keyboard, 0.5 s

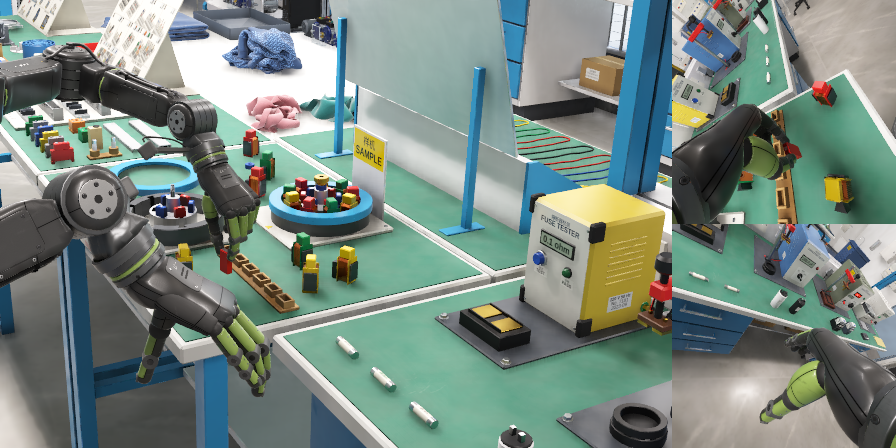R -122 542 902, 0 100 1, 100 0 3, 96, tips 15 -12 123, 21 106 124, 4 106 125, -13 107 122, -28 104 102. L -158 666 1498, 1 100 1, -68 0 73, 6, tips 15 -31 124, 16 -61 125, 7 -44 65, -10 -41 57, -21 -40 52. Base. Camera 733, 1 38 93, 100 -3 0

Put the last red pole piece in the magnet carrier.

L> a58 r29 w86 e16 x6 middle 0 -1 -1 ring 0 -1 -1 little -1 -1 -1
